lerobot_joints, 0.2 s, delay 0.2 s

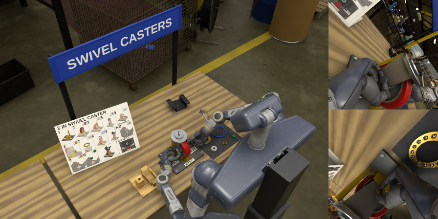R joints 55 73 -118 91 134 -33 84, 448 -47 77, 1 100 0, 18 0 -98, 7, tips 15 31 124, 17 59 126, 6 45 63, -10 43 56, -22 42 50. L joints 94 24 -113 90 108 -36 11, 449 32 76, 0 -100 0, -96 0 27, 7, tips 18 -31 106, 19 -61 108, 6 -45 63, -10 -43 56, -22 -42 51. Torso joints 572. Base. Camera -301 733 1472, 54 -44 -72, -63 -77 -1
{"right_j1.pos": 55.1, "right_j2.pos": 73.4, "right_j3.pos": -118.2, "right_j4.pos": 91.2, "right_j5.pos": 133.8, "right_j6.pos": -32.9, "right_j7.pos": 84.3, "right_grip.pos": 7, "right_thumb_x.pos": 15.4, "right_thumb_y.pos": 30.5, "right_thumb_z.pos": 124.2, "right_index_x.pos": 16.5, "right_index_y.pos": 59.3, "right_index_z.pos": 125.5, "right_middle_x.pos": 6.5, "right_middle_y.pos": 44.9, "right_middle_z.pos": 63.0, "right_ring_x.pos": -9.9, "right_ring_y.pos": 43.0, "right_ring_z.pos": 55.6, "right_little_x.pos": -21.8, "right_little_y.pos": 42.0, "right_little_z.pos": 50.4, "left_j1.pos": 94.5, "left_j2.pos": 23.5, "left_j3.pos": -113.4, "left_j4.pos": 90.4, "left_j5.pos": 107.8, "left_j6.pos": -36.4, "left_j7.pos": 10.7, "left_grip.pos": 7, "left_thumb_x.pos": 18.1, "left_thumb_y.pos": -31.3, "left_thumb_z.pos": 106.4, "left_index_x.pos": 18.8, "left_index_y.pos": -61.0, "left_index_z.pos": 108.1, "left_middle_x.pos": 6.3, "left_middle_y.pos": -44.7, "left_middle_z.pos": 63.0, "left_ring_x.pos": -10.2, "left_ring_y.pos": -42.6, "left_ring_z.pos": 55.9, "left_little_x.pos": -21.9, "left_little_y.pos": -41.8, "left_little_z.pos": 50.6, "t1.pos": 572.1, "forward.pos": 0.0, "left.pos": 0.0, "turn_left.pos": 0.0}

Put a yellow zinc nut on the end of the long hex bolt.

{"right_j1.pos": 41.4, "right_j2.pos": 67.6, "right_j3.pos": -105.0, "right_j4.pos": 65.2, "right_j5.pos": 140.8, "right_j6.pos": -77.2, "right_j7.pos": 119.3, "right_grip.pos": 0, "right_thumb_x.pos": 17.3, "right_thumb_y.pos": 39.8, "right_thumb_z.pos": 121.1, "right_index_x.pos": 17.5, "right_index_y.pos": 51.6, "right_index_z.pos": 122.6, "right_middle_x.pos": 6.4, "right_middle_y.pos": 45.0, "right_middle_z.pos": 63.0, "right_ring_x.pos": -10.0, "right_ring_y.pos": 43.3, "right_ring_z.pos": 55.5, "right_little_x.pos": -21.0, "right_little_y.pos": 41.2, "right_little_z.pos": 51.1, "left_j1.pos": 94.4, "left_j2.pos": 23.4, "left_j3.pos": -113.5, "left_j4.pos": 90.3, "left_j5.pos": 107.8, "left_j6.pos": -36.4, "left_j7.pos": 10.5, "left_grip.pos": 0, "left_thumb_x.pos": 17.8, "left_thumb_y.pos": -36.3, "left_thumb_z.pos": 103.9, "left_index_x.pos": 19.1, "left_index_y.pos": -53.7, "left_index_z.pos": 104.3, "left_middle_x.pos": 6.3, "left_middle_y.pos": -44.8, "left_middle_z.pos": 63.1, "left_ring_x.pos": -10.6, "left_ring_y.pos": -42.2, "left_ring_z.pos": 56.5, "left_little_x.pos": -21.5, "left_little_y.pos": -41.9, "left_little_z.pos": 50.5, "t1.pos": 573.0, "forward.pos": 0.1, "left.pos": 0.0, "turn_left.pos": 0.0}
